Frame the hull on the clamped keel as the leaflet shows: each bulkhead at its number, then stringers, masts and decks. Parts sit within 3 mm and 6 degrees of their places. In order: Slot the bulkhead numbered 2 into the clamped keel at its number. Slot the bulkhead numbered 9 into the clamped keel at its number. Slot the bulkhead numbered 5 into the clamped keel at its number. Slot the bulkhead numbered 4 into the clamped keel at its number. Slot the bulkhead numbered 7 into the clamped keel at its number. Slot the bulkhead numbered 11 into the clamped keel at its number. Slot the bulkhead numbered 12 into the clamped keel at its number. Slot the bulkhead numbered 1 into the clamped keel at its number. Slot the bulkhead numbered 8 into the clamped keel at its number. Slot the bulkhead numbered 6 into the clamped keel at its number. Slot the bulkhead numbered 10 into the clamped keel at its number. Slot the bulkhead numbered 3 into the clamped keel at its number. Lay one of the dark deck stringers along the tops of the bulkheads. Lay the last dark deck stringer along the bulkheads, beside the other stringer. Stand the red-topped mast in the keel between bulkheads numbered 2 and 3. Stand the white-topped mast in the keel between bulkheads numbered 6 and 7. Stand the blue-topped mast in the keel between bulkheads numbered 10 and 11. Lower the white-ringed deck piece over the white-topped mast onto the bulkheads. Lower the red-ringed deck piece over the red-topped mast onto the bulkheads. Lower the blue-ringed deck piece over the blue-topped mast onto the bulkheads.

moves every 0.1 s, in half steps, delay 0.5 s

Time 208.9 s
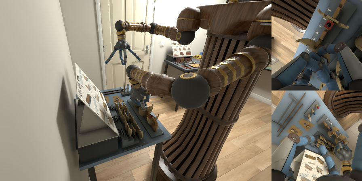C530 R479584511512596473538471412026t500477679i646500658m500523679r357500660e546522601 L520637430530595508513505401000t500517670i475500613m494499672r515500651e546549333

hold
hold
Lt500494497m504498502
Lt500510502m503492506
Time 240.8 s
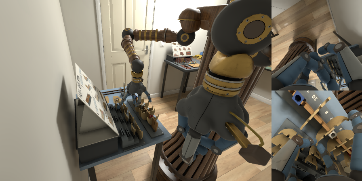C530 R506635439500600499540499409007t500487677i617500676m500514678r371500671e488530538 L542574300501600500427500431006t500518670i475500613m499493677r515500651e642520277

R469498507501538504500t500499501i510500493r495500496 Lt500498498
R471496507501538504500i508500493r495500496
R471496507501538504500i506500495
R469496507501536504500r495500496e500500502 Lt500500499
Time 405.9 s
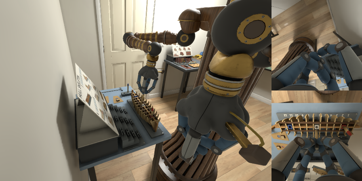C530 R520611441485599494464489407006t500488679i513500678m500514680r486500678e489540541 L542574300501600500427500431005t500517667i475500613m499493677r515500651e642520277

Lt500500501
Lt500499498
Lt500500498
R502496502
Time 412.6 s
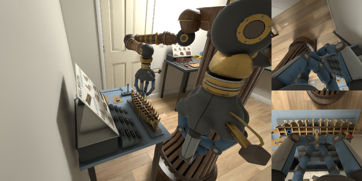C530 R519612444501600498463498407024t500478679i522500679m500522679r478500679e492543546 L542574300501600500427501431003t500516665i475500613m499493677r515500651e642520277

R458516597e576490587 Lt500501502
R460516596502500502500
R460516598 Lt500501502
R458516598 Lt500501502
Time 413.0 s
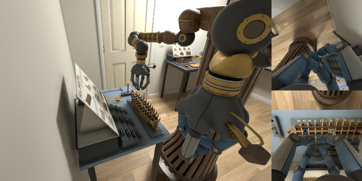C530 R510613464501600498463499407024t500478679i522500679m500522679r478500679e506540569 L542574300501600500427500431004t500517666i475500613m499493677r515500651e642520277

R458516598e569486549 Lt500501502
R458514597502500502500 Lt500500501
R461516592 Lt500499498
R464520587502500502500 Lt500500499
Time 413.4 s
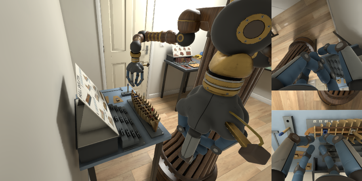C530 R501617485501600499463499407024t500478679i522500679m500522679r478500679e524539587 L542574300501600500427500431005t500518668i475500613m499493677r515500651e642520277

R476526561 Lt500500499
R490532526502500502500 Lt500500498
R499524506
R500508500 Lt500499498
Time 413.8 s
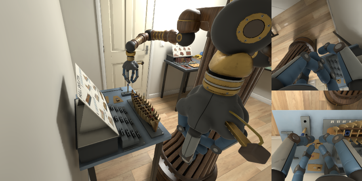C530 R492621506501600499463499407024t500478679i522500679m500522679r478500679e540537598 L542574300501600500427500431006t500518670i475500613m499493677r515500651e642520277

Lt500498498
R504498499 Lt500498498
hold
hold
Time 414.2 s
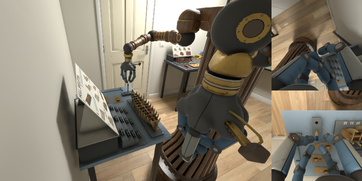C530 R488627515500600500463500407024t500478679i522500679m500522679r478500679e545539600 L542574300501600500427500431006t500518667i475500613m499493677r515500651e642520277

hold
hold
Lt500501501
R504498499
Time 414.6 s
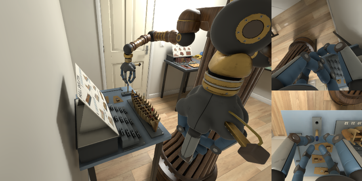C530 R488627514500600500463500407024t500478679i522500679m500522679r478500679e545539600 L542574300501600500427500431004t500516665i475500613m499493677r515500651e642520277

hold
Lt500500501
R500504500 Lt500500501
R500514500
R502526500e493510495 Lt500501501
R502536502 Lt500501502
R502536500
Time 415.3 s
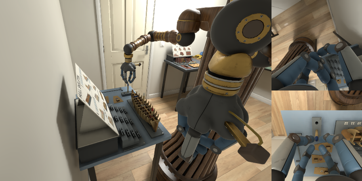C530 R488627514500600500463500407024t500478679i522500679m500522679r478500679e545539600 L542574300501600500427500431004t500516666i475500613m499493677r515500651e642520277

R502530500 Lt500501502
R502520500
Lt500499498
Lt500500498
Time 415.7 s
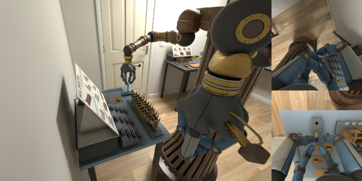C530 R488631514500600500463501407024t500478679i522500679m500522679r478500679e544542600 L542574300501600500427500431005t500517667i475500613m499493677r515500651e642520277

hold
Lt500499498
Rt500504500i495500500m500495500r504500500
Rt500505500r505500500 Lt500498498
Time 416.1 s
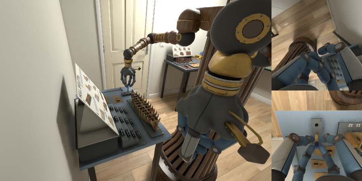C530 R488637514500600500463500407024t500478679i522500679m500522679r478500679e544545599 L542574300501600500427500431006t500518669i475500613m499493677r515500651e642520277

Rt500505500i494500500m500495500r505500500
Rt500505500i494500500m500494500r505500500
Rt500505500i494500500m500494500r505500500
Rt500505500i494500500m500494500r506500500
Rt500501500m500498499r506500500
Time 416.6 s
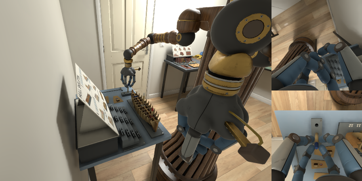C530 R488637514500600500463500407020t500480679i520500679m500520679r479500679e544545599 L542574300501600500427500431004t500517666i475500613m499493677r515500651e642520277

R502500502t500503498i494500496m500494496r505500497 Lt500501500
Rt500506495i490500493m500489493r509500493 Lt500501501
Rt500509495i486500491m500486492r513500491
R502492500i487500492m500487493
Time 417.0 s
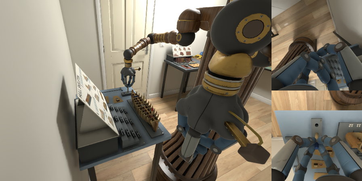C530 R488637514500600500463500407009t500485679i514500680m500514680r485500680e544545599 L542574300501600500427500431003t500515665i475500613m499493677r515500651e642520277

R502472498r512500493 Lt500500501
R505448491
R514428475 Lt500501501
R521418458e470460489 Lt500501502
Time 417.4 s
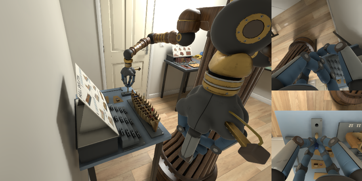C530 R488637514500600500463500407007t500486678i513500679m500513679r486500679e544545599 L542574300501600500427500431004t500516665i475500613m499493677r515500651e642520277

R527418445e459458483
R531422434e446464471 Lt500501502
R536432423e437472464 Lt500501502
R540448414e427476454 Lt500500501
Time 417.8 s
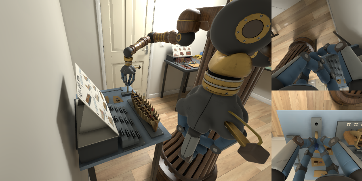C530 R489629513500600500463500407007t500487679i513500679m500513679r486500679e543540599 L542574300501600500427500431004t500516667i475500613m499493677r515500651e642520277

R543468407 Lt500499498
R544488403 Lt500500499
R543506407 Lt500501499
R538518423e432522435 Lt500500498
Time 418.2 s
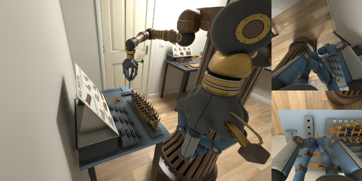C530 R494612500499600501463500407007t500487679i513500679m500513679r486500679e533532594 L542574300501600500427500431006t500518669i475500613m499493677r515500651e642520277

R523528454498500498500e460520456
R511528482 Lt500498498
R506516497 Lt500498498
hold
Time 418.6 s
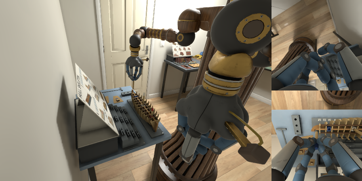C530 R503606479500600501463501407007t500487679i513500679m500513679r486500679e515532580 L542574300501600500427500431006t500518669i475500613m499493677r515500651e642520277

hold
hold
hold
hold
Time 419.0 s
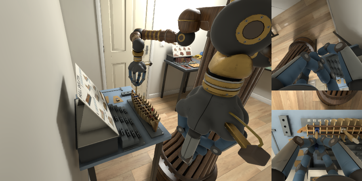C530 R507612470500600501463501407007t500487679i513500679m500513679r486500679e509535574 L542574300501600500427500431005t500517666i475500613m499493677r515500651e642520277

R502502502
R502506502 Lt500501501
R502510502
R502510502 Lt500501501
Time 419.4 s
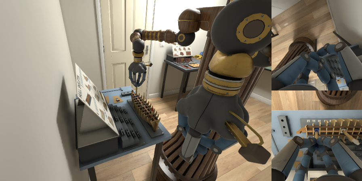C530 R507612470500600500463500407007t500487679i513500679m500513679r486500679e509535574 L542574300501600500427500431003t500515665i475500613m499493677r515500651e642520277

R502510502 Lt500501501
R502510502 Lt500501501
R502512502 Lt500501502
R502510502
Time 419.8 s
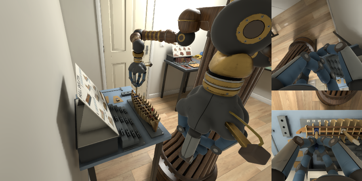C530 R507613470501600500463500407007t500487679i513500679m500513679r486500679e509536574 L542574300501600500427500431004t500516665i475500613m499493677r515500651e642520277

R502510502 Lt500501502
R502510502 Lt500501502
R502510502 Lt500501502
R502510502 Lt500500501
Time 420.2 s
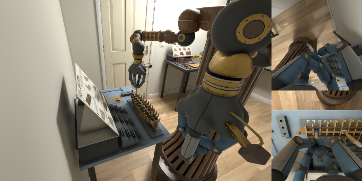C530 R507616470501600500463500407007t500487679i513500679m500513679r486500679e510538574 L542574300501600500427500431005t500517667i475500613m499493677r515500651e642520277

R500510502 Lt500499498
R500510502 Lt500500498
R502510502
R502510502t500508495i488500494m500488494 Lt500499498
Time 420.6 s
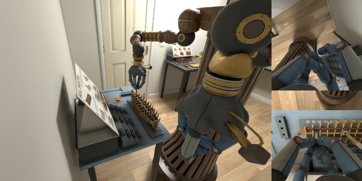C530 R507618470501600500463500407007t500487679i513500679m500513679r486500679e510539574 L542574300501600500427500431006t500518670i475500613m499493677r515500651e642520277

R502506502
Lt500498498
Lt500498498
Lt500499498
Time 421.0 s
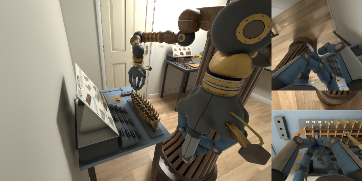C530 R507621470501600500463500407007t500487679i513500679m500513679r486500679e510541574 L542574300501600500427500431006t500518668i475500613m499493677r515500651e642520277

Rt500507496i490500494m500490494r511500494
Rt500503499i496500498m500496498r505500498
Rt500499500i501500500m500501500r499500500
Rt500499500i501500500m500501500r499500500
R502500500t500498500i502500500m500502500r498500500 Lt500500501
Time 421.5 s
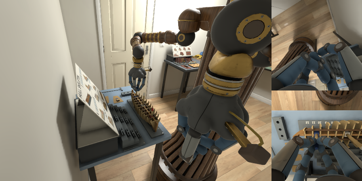C530 R507622470500600500463500407007t500486678i513500679m500513679r486500679e510542574 L542574300501600500427500431004t500516665i475500613m499493677r515500651e642520277

Rt500498500i502500500m500502500r498500500
Rt500496500i505500500m500505500r496500500
Rt500494500i507500500m500507500r495500500 Lt500501501
Rt500496500 Lt500501501
Ri504500500 Lt500501502
Rt500499500m500501500
Lt500501502
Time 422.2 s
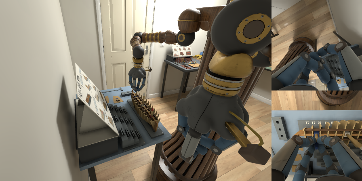C530 R507622470500600500463500407012t500483679i515500680m500516679r483500679e510542574 L542574300501600500427500431004t500516665i475500613m499493677r515500651e642520277

R500498502 Lt500501502
R500482502i500500499 Lt500501502
R498462502 Lt500501502
R472458503499500504500 Lt500500501
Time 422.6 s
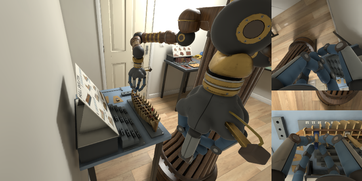C530 R507622470500600500463500407024t500479679i522500679m500522679r479500679e510542574 L542574300501600500427500431005t500517668i475500613m499493677r515500651e642520277

R440464504495500509500e503470506 Lt500499498
R414478507495500509500 Lt500500499
R400492509497500509500 Lt500501499
R394500510497500509500 Lt500500498
R394500508497500507500e492500491
